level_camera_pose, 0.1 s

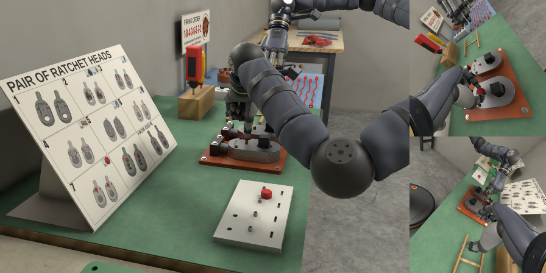R 216 268 1175, 0 100 0, -33 0 -95, 68, tips 15 5 124, 21 88 126, 4 88 125, -12 88 122, -27 91 109. L 102 351 919, 0 100 -1, -4 -1 -100, 7, tips 16 -33 124, 16 -64 125, 7 -45 62, -10 -42 56, -22 -42 51. Base. Camera 422, 0 37 93, 100 0 0
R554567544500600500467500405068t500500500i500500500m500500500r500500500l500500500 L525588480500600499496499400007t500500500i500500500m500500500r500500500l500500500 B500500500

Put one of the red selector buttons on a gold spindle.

Rl500501500 L525588480500600499496499400000t501486496i502513496
